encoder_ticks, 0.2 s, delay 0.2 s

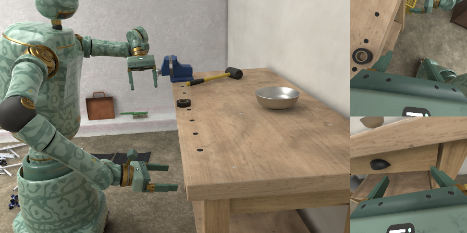R joints 57 79 -92 95 -76 -42 -4, 551 -451 60, 95 19 -26, 20 -98 1, 110. L joints 95 13 -70 106 -130 95 -20, 475 -93 270, 8 -51 -86, -99 -15 0, 84. Torso joints 172. Camera 562 -1279 590, 2 93 -36, 100 -5 -6
2695,2949,1000,3131,1184,1567,2002,110,3133,2194,1255,3255,573,3129,1816,84,172

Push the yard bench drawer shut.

done
